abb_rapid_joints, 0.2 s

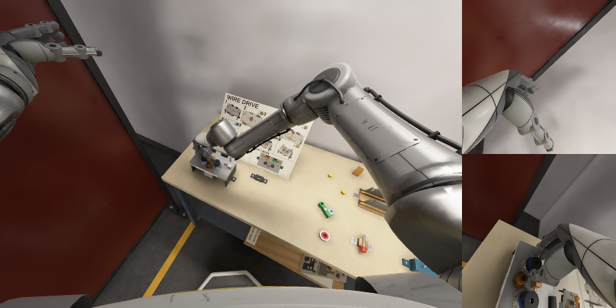R joints 84 22 -119 85 26 -23 89, 643 89 129, 1 -1 -100, 69 72 0, 29, tips 15 28 134, 26 73 136, 6 73 135, -11 43 71. L joints 24 73 12 144 -147 77 -41, 552 290 635, 83 -56 -10, -56 -82 -7, 104, tips 9 10 133, 25 -112 135, 6 -113 135, -11 -113 131. Torso joints 888. Base. Camera 132 -2 780, 62 -3 -79, -5 -100 0
T_ROB_R: MoveAbsJ [83.6,21.6,-119.4,84.5,26.3,-23.2,89.1], vmax, fine, tool0;
T_ROB_R: g_MoveTo 28.9;
T_ROB_R: Set_thumb [14.8,28.0,134.2];
T_ROB_R: Set_index [25.6,73.1,135.6];
T_ROB_R: Set_middle [6.3,73.1,134.9];
T_ROB_R: Set_ring [-10.9,43.3,71.2];
T_ROB_L: MoveAbsJ [24.5,72.6,11.9,144.1,-147.0,76.6,-40.7], vmax, fine, tool0;
T_ROB_L: g_MoveTo 103.7;
T_ROB_L: Set_thumb [8.8,9.9,133.1];
T_ROB_L: Set_index [24.9,-112.5,134.9];
T_ROB_L: Set_middle [6.5,-112.5,135.3];
T_ROB_L: Set_ring [-11.4,-113.3,131.3];
Set_torso [887.9];
Set_base [0.0,0.0,0.0];

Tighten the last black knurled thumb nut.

T_ROB_R: MoveAbsJ [83.3,21.9,-119.1,84.3,26.1,-22.3,88.9], vmax, fine, tool0;
T_ROB_R: Set_thumb [14.7,28.1,134.2];
T_ROB_R: Set_index [25.6,72.3,135.6];
T_ROB_R: Set_middle [6.3,73.0,134.9];
T_ROB_R: Set_ring [-10.9,43.6,70.8];
T_ROB_L: MoveAbsJ [24.5,72.6,11.9,144.1,-147.0,76.7,-40.7], vmax, fine, tool0;
